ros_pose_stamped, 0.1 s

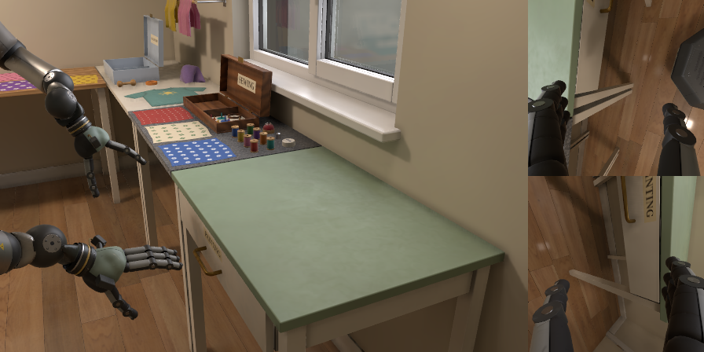R 359 -252 733, 77 5 -64, 64 -7 77, 126, tips 0 -75 145, 23 74 147, 0 74 147, -23 74 147. L 365 164 823, 47 -18 -87, -88 -10 -46, 126, tips 0 76 145, 23 -74 147, 0 -74 146, -23 -74 147. Base. Camera 238 -1102 1327, 37 84 -39, 91 -41 -1
right_pose: {position: {x: 0.3589, y: -0.2515, z: 0.7331}, orientation: {x: 0.655, y: 0.624, z: 0.326, w: 0.274}}
right_gripper: {position: 0.1261}
right_thumb: {thumb_x: 0.0000, thumb_y: -0.0753, thumb_z: 0.1449}
right_index: {index_x: 0.0230, index_y: 0.0739, index_z: 0.1468}
right_middle: {middle_x: 0.0000, middle_y: 0.0737, middle_z: 0.1468}
right_ring: {ring_x: -0.0230, ring_y: 0.0737, ring_z: 0.1469}
left_pose: {position: {x: 0.3646, y: 0.1641, z: 0.8227}, orientation: {x: -0.701, y: 0.664, z: -0.240, w: 0.099}}
left_gripper: {position: 0.1261}
left_thumb: {thumb_x: 0.0000, thumb_y: 0.0756, thumb_z: 0.1453}
left_index: {index_x: 0.0230, index_y: -0.0743, index_z: 0.1468}
left_middle: {middle_x: 0.0000, middle_y: -0.0742, middle_z: 0.1461}
left_ring: {ring_x: -0.0230, ring_y: -0.0739, ring_z: 0.1466}
base: {forward: 0.0000, left: 0.0000, turn_left: 0.000}

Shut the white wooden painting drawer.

finished: true
